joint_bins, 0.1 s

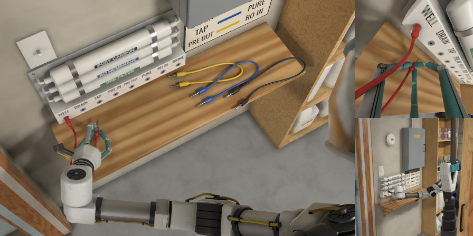R joints 34 -19 -56 61 -35 -90 145, 669 108 821, 68 -39 -62, -16 -90 40, 10, tips 0 -13 199, 7 4 198, -10 8 200. Torso joints 355. Base. Camera 61 162 2092, 37 -21 -90, -49 -87 0

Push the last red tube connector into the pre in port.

126 131 127 135 127 129 125 0 128 128 128 128 128 128 128 128 128 128 128 128 128
